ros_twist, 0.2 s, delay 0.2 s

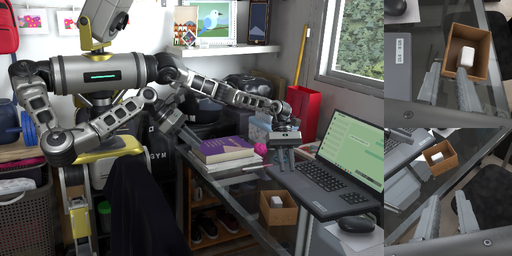R 317 236 241, 44 62 -64, 81 -58 0, 22. L 394 532 136, 58 -20 -79, -33 -94 0, 22. Camera 1224 -166 650, -87 37 -34, 39 92 0

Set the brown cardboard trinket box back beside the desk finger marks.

right_twist: {linear: {x: 0.000, y: 0.000, z: 0.000}, angular: {x: 0.00, y: 0.00, z: 0.00}}
right_gripper: {position: 0.022}
left_twist: {linear: {x: -0.004, y: 0.000, z: 0.004}, angular: {x: 0.00, y: 0.00, z: 0.00}}
left_gripper: {position: 0.022}
